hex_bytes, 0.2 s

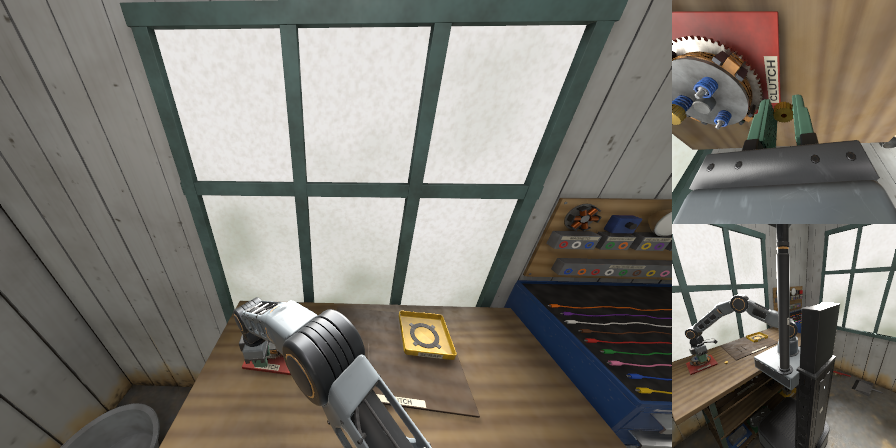R -228 681 425, 0 100 0, 6 0 -100, 23. Base. Camera 771, 0 46 89, 100 0 0

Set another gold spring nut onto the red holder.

7F970A72981C7FB273FF0800800800
